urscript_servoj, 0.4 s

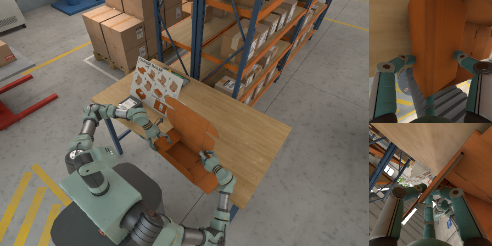R joints 32 36 -23 100 -104 67 18, 557 -117 872, 37 88 -30, -93 34 -14, 3, tips 0 -17 146, 6 -1 140, -5 -2 139. L joints 76 50 -77 118 -117 79 -17, 465 122 855, 14 -47 -87, 44 -76 48, 84, tips 0 60 147, 36 -21 146, -40 -26 149. Torso joints 266. Base. Camera -48 -450 1952, 51 39 -76, 62 -78 1
servoj([0.5550, 0.6319, -0.3951, 1.7498, -1.8183, 1.1725, 0.3229]) # right
rq_move(250) # right
set_thumb([0.000, -0.017, 0.146]) # right
set_index([0.006, -0.001, 0.140]) # right
set_middle([-0.005, -0.002, 0.139]) # right
servoj([1.3239, 0.8685, -1.3371, 2.0662, -2.0338, 1.3855, -0.3042]) # left
rq_move(105) # left
set_thumb([0.000, 0.060, 0.147]) # left
set_index([0.036, -0.021, 0.146]) # left
set_middle([-0.040, -0.026, 0.149]) # left
set_torso([0.266])
set_base([0.000, 0.000, 0.0000])

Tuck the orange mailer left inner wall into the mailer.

servoj([0.5580, 0.6295, -0.3977, 1.7479, -1.8198, 1.1738, 0.3258]) # right
set_thumb([0.000, -0.011, 0.144]) # right
set_index([-0.007, -0.004, 0.132]) # right
set_middle([0.007, -0.004, 0.131]) # right
servoj([1.4616, 0.7195, -1.4836, 1.9911, -2.1185, 1.6156, -0.3091]) # left
rq_move(108) # left
set_thumb([0.000, 0.059, 0.147]) # left
set_index([0.036, -0.021, 0.147]) # left
set_middle([-0.039, -0.025, 0.149]) # left
set_base([0.000, 0.000, 0.0002])
